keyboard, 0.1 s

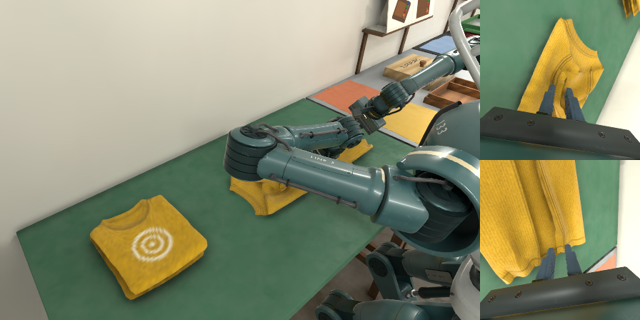R 361 602 934, -37 83 42, -54 -56 63, 20. L 136 593 680, -54 82 18, -66 -55 51, 20. Base. Camera 638, -1 62 79, 100 1 0

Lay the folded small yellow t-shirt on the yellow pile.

R> d3 r4 s5 k1 l1 L> d4 r5 s4 k1 l2
